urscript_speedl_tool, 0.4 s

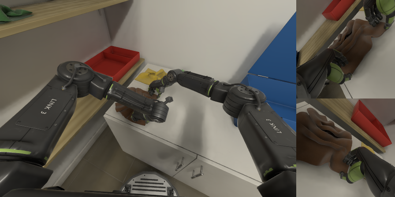R 44 547 506, 1 100 0, -83 1 56, 30, tips 15 25 124, 21 70 125, 4 69 125, -12 70 121, -28 72 110. L -26 547 322, 0 100 1, 73 1 -68, 30, tips 15 -24 125, 21 -69 125, 4 -69 126, -12 -70 121, -27 -72 109. Base. Head 3 49. Camera 573, 0 75 66, 100 0 0

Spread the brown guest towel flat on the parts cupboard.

speedl(in_tool([-0.001, 0.001, 0.005, 0.00, 0.00, 0.00]), a=5) # right
rq_move(175) # right
set_thumb([0.000, 0.000, 0.000]) # right
set_index([0.000, 0.000, 0.000]) # right
set_middle([0.000, 0.000, 0.000]) # right
set_ring([0.000, 0.000, 0.000]) # right
set_little([0.000, 0.000, 0.000]) # right
speedl(in_tool([0.000, 0.000, 0.006, 0.00, 0.00, 0.00]), a=5) # left
rq_move(177) # left
set_thumb([0.000, 0.000, 0.000]) # left
set_index([0.000, 0.000, 0.000]) # left
set_middle([0.000, 0.000, 0.000]) # left
set_ring([0.000, 0.000, 0.000]) # left
set_little([0.000, 0.000, 0.000]) # left
set_base([0.000, 0.000, 0.000])
set_head([0.00, 0.00])
